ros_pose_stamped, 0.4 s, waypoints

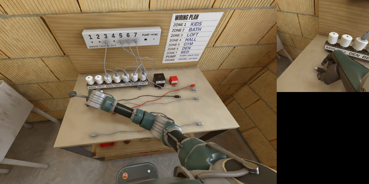R 522 242 28, 1 52 -85, 100 -4 -1, 16, tips 15 25 124, 15 68 125, 6 44 74, -10 40 66, -22 39 59. Base. Head -9 52. Camera 127 -12 583, 61 -9 -79, -15 -99 0
pose: {position: {x: 0.5216, y: 0.2417, z: 0.0282}, orientation: {x: -0.694, y: -0.666, z: -0.193, w: 0.192}}
gripper: {position: 0.0161}
thumb: {thumb_x: 0.0150, thumb_y: 0.0251, thumb_z: 0.1240}
index: {index_x: 0.0152, index_y: 0.0685, index_z: 0.1252}
middle: {middle_x: 0.0065, middle_y: 0.0440, middle_z: 0.0742}
ring: {ring_x: -0.0098, ring_y: 0.0398, ring_z: 0.0658}
little: {little_x: -0.0216, little_y: 0.0393, little_z: 0.0594}
base: {forward: 0.0000, left: 0.0000, turn_left: 0.000}
head: {pan: -0.152, tilt: 0.910}

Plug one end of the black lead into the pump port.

pose: {position: {x: 0.5227, y: 0.2396, z: 0.0107}, orientation: {x: -0.691, y: -0.669, z: -0.192, w: 0.193}}
gripper: {position: 0.0073}
thumb: {thumb_x: 0.0151, thumb_y: 0.0311, thumb_z: 0.1240}
index: {index_x: 0.0153, index_y: 0.0615, index_z: 0.1252}
middle: {middle_x: 0.0064, middle_y: 0.0439, middle_z: 0.0742}
little: {little_x: -0.0214, little_y: 0.0393, little_z: 0.0595}
head: {pan: -0.153, tilt: 0.909}
